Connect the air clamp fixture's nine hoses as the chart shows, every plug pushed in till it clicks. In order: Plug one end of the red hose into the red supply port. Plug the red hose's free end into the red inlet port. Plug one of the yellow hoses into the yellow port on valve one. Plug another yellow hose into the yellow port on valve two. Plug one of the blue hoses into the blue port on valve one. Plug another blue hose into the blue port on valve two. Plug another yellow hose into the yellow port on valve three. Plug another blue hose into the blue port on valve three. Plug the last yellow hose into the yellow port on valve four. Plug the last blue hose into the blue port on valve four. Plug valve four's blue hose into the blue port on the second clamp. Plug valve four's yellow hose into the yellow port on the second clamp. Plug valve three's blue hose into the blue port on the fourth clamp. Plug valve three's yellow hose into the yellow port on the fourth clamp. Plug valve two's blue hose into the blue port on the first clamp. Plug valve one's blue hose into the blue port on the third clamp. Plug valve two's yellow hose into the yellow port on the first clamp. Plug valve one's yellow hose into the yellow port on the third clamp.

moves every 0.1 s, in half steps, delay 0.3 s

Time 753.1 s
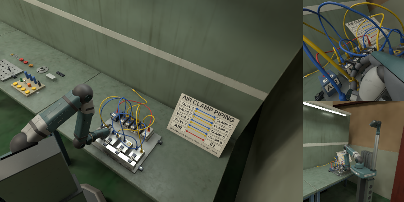C544 R447771458508542590600492495000t514536605i521557609m507545563e429669426

R495502496t505517491i504479484
R492498493t505519490i505478483
R490496494t505520489i505478482
R490498494t505518490i505479483
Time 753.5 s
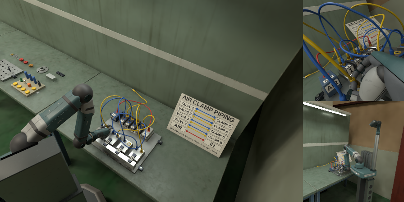C544 R447771458508542590599491495000t514536605i519557609m507545563e429668426

R488500495500498500500t504514493i503482487m500500499
R488500495t504510496i503486490m500501498
R494504497t503508497i502487491m500500499
R496508498
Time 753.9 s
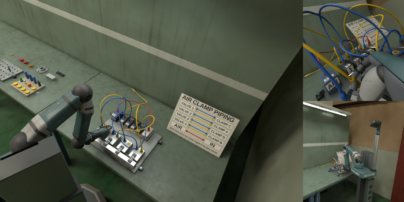C544 R445770456508542590600492495000t514536605i519556609m507545563e429668426

hold
Rt502511495i501486490m500500501
Rt502513494i501485489
Rt503515492i502483487
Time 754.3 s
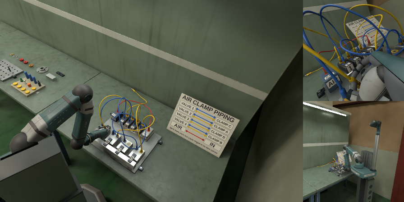C544 R443771455507542590600492496000t515535605i521556609m507545562e429670427

Rt504517492i504480485
R500506500t504519490i505478482
hold
R500498500
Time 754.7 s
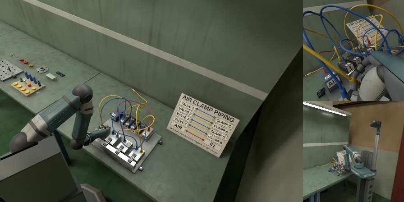C544 R443771456507542590600492496000t514535605i519556609m507545563e429669427

R500486500
R500478500
R500478500t505515494i504482486m500500499
R500486500t504510497i503485489m500500498
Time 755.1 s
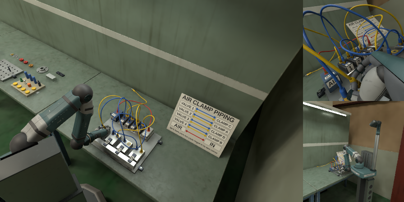C544 R443771456507543590600492496000t513536605i519555609m507545563e429669427

R500494500t503507498i502488491m500500499
hold
Rm500500501
hold
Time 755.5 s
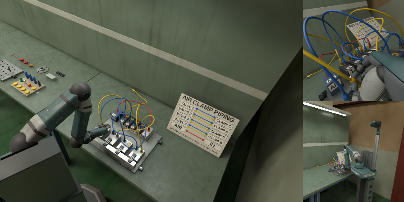C544 R443767455507543590600492496000t512536605i519555609m507545562e428664426

Ri500489492
hold
R498500501
hold
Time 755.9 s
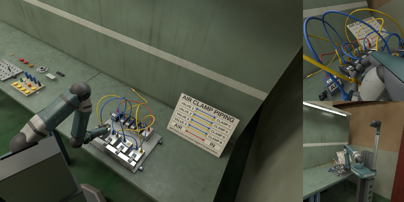C544 R443767455507543590600492496000t512535606i521555609m507545562e427664426

hold
R501502502495500507500
R503502505490500515500
R504502507487502521500t504509496i499489492
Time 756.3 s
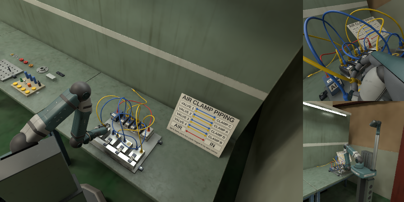C544 R443767456507542590600492496000t512535606i522555609m507546562e427664426

R504504507483502526500t504512495i500487491
R504506507479504528500t504514494i500485489
R507504508480504530500t505516492i502482486
R507504508480504530500t506517491i504480483
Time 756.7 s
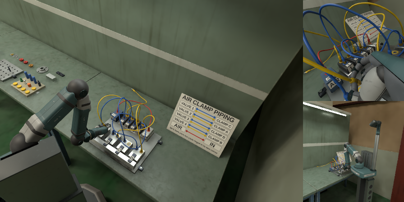C544 R443767456503548588600502495000t512535606i522555609m507546562e425658423

R505506509478504529500t507519490i505478481
R506506506478504526500
R506504506482504524500
R505502504486504520500
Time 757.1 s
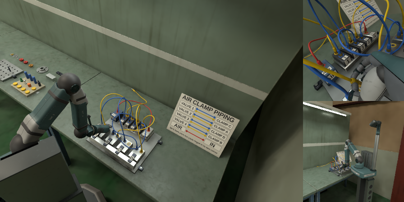C544 R444769458494560580597522490000t511536605i519555609m507546562e419646417

R504502502489502513500
R503502501t507517492i505480483
Rt509516492i503484489
R502500499498500501500t509512495i503488492m500500499
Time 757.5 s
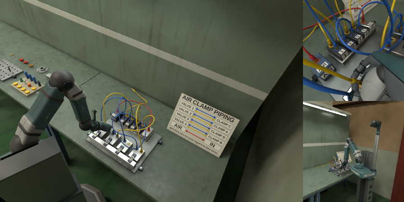C544 R444771459485568572591538483000t510536605i519554609m507546562e415639413

Rt508510496i502489493
hold
Rt506512495i503487492m500500501
Rt506514493i503485490
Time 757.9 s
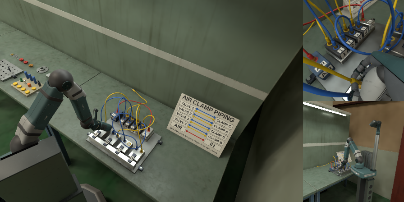C544 R445771459483570570590540482000t511536605i518555609m507545562e414639413

Rt506516491i503483488
Rt505517490i504482487
Rt506519489i505481486
R500498500503500498500t506521488i505479484
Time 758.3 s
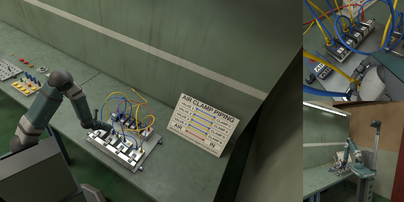C544 R445771459483570570590540482000t514535606i518555610m507545562e414639413

R500498500508500493500t506522487i505478483
R499498498511498487500
R498498497515498482500t506520488i505480484
R500498496518498480500t506517491i504483488m500500499
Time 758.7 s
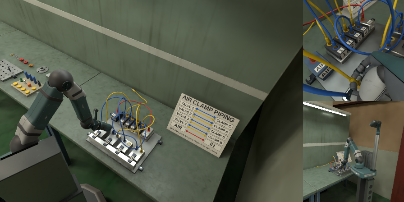C544 R445771459484569570590539482000t514535606i518555609m507546562e414639413

R500498496519498477500t505513494i503487491
R498498497519498477500t505514493i503485490
R498498497517498478500t505516491i504483488
R498498497513498483500t505518490i504482487m500500501
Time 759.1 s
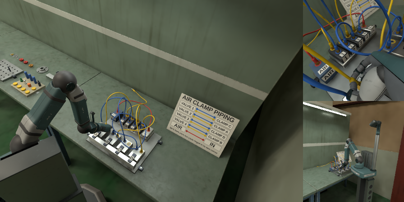C544 R445770459491563577595529487000t514535606i518555609m507546562e417643416

R499500498511500487500t505520488i504480485
R499500498508500493500t505520489
Rt504516492i503484489m500500499
Rt504512495i502487492
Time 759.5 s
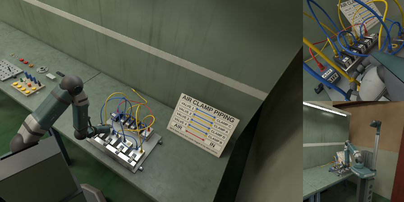C544 R445769458499554584598516492000t515535606i519555609m507546562e422651420

Rt504511495i502488492
Rm500500501
hold
R500500500502500499500
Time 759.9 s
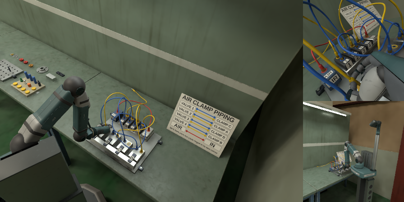C544 R445769458500551586599513492000t515535606i519555609m507546562e423654421

R500502500504500495500
R500504500508500491500
R500504500510500490500
R500504500510500490500
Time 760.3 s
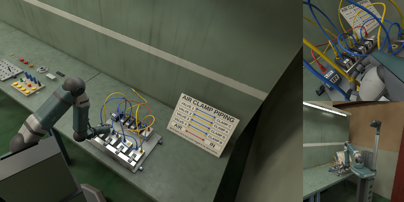C544 R445769458500551586599513492001t515535606i519555610m507546562e423654422

R499506498508500493500
R499510498
R500510500502500499500
R500508500
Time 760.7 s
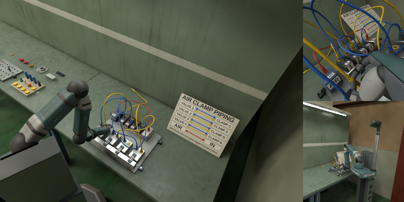C544 R445770458504545589600506493001t515535606i519555610m507546562e426660424

R500506500
Rt503513494i502487492
Rt503515493i502485490
Rt503517491i503483488
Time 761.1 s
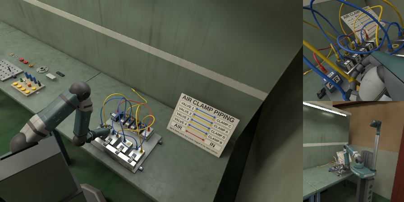C544 R445771458504543590600505493001t516535606i519555609m507546562e427664426

Rt504518490
Rt503516492i503484489
R500504500498500501500t503514494i503486491
R501504497492498502500t503511495i502488493
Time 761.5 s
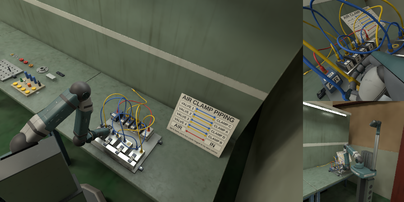C544 R445771458504543590600504493001t516535606i519555609m507546562e427664426

R500504496485496502500t502510496i502490494
R501504495478494501500t502509496i502491494
R502504492470492501500t502508497
R501506490467490503500t501507497i502492495
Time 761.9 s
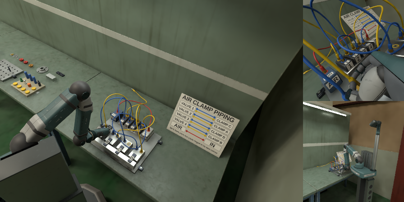C544 R445771458504544590600504493001t516535606i518555609m507546562e427663425

R501506490470490504500
R499504491474492503500
R500502493481494504500
R500504496489496502500t501507497
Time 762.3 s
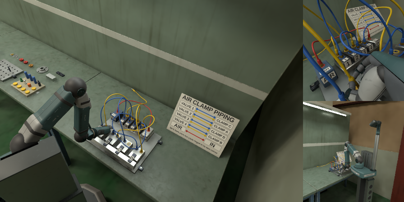C544 R446772457499562579600504498002t518534606i519556610m507546562e424653421

Ri501492495
hold
hold
Ri500492496
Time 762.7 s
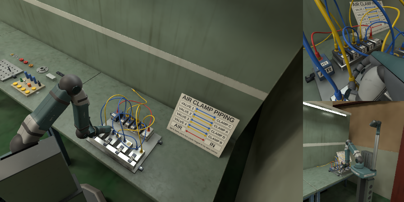C544 R446773455495571570600505502002t518534607i519556610m507546562e422648417

Rt500506498
R498504497t501510495i501489493m500499502
R497508495499500498500t501517491i503483488
R499514494499498494500t502523486i505478483
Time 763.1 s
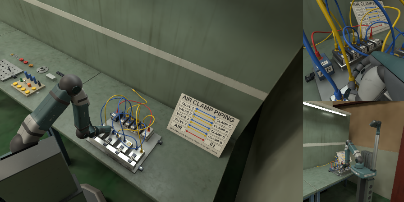C544 R446773455495572569600505502002t518534607i520557610m507546562e422648417

R498516497500494488500t502523486m500500499
R499516498500492484500
R499518498500492484500
R499520498500492484500
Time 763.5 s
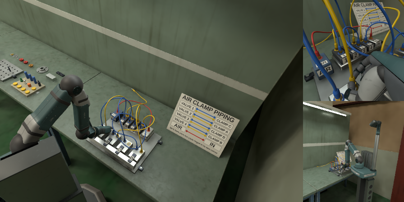C544 R446774455496572569600503503002t518534607i519557610m507545564e423649418

R497522499500494484500
R497522499501494486500
R499518498499496491500
hold
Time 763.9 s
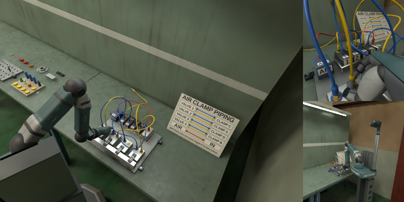C544 R446775455501572570599490509002t521533607i519556608m507545563e425655421

hold
R499510498t498517491i503484491
R499504498t499505498i501495498
R499502498t500499500i500501500
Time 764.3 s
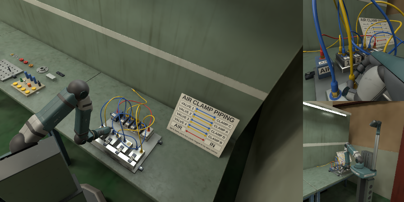C544 R446776455505571571598482511002t522534607i519556608m507545563e427659422

Rt501496501i500503500
Rt500494501i499506499m500500501
Rt496491499i498511499m500499505
Rt496496499m500500506
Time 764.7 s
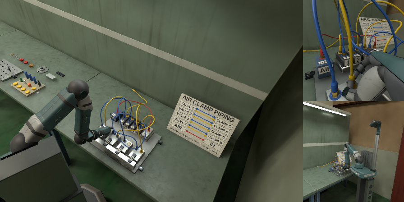C544 R446776455504571570598483512002t522533607i519556608m507545563e427658422

Rt495498499i499505500m500500506
Rt494499500i500500501m499500506
Rt493499500i500499500m499499505
R497502499t493498500i500499500
